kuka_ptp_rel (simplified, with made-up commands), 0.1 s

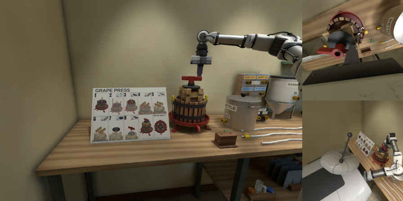R joints 36 110 -82 89 -70 98 62, 761 109 329, 1 0 -100, -11 -99 0, 0. Torso joints 679. Base. Camera -55 523 407, 96 -14 -26, -14 -99 1

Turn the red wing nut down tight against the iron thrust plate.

PTP_REL {A1 -0.50, A2 0.36, A3 0.28, A4 1.66, A5 0.58, A6 -0.38, A7 2.20}
